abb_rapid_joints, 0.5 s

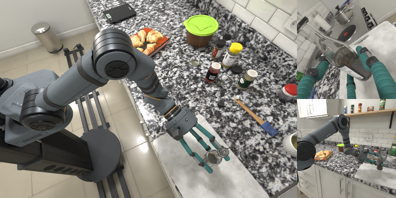R joints 49 -38 53 112 -136 77 -36, 591 -453 102, 30 -90 -31, -95 -31 -1, 64. Torso joints 795. Camera 385 -438 647, 16 48 -86, 91 -42 -6
MoveAbsJ [48.9,-37.6,53.0,111.9,-136.2,77.1,-35.7], vmax, fine, tool0;
g_MoveTo 63.6;
Set_torso [795.2];

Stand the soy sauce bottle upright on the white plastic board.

MoveAbsJ [50.4,-37.5,59.3,109.4,-140.3,78.6,-32.3], vmax, fine, tool0;
g_MoveTo 54.0;
